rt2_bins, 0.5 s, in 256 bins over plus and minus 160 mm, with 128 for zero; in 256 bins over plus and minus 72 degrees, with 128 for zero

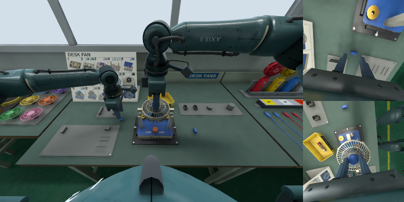R 388 -17 192, 0 -1 -100, -100 2 0, 31. L 454 160 59, 0 0 -100, -100 0 0, 39. Base. Head 0 42. Camera 113 0 447, 74 0 -67, 0 -100 0

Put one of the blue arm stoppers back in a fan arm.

0 127 127 104 129 128 128 208 127 129 102 128 128 127 165 128 128 128 128 128
